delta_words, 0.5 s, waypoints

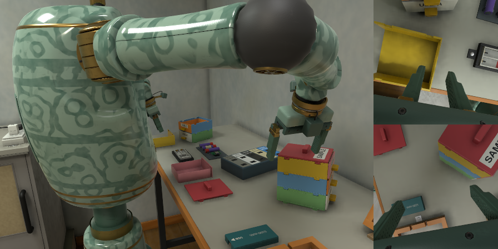R 243 254 656, -7 94 34, 97 -1 23, 110. L -148 358 1315, 30 95 9, 31 0 -95, 36. Base. Camera 454, -1 25 97, 100 6 0

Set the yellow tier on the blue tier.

R right 0 L right 9 down 55 away 3 B500500500
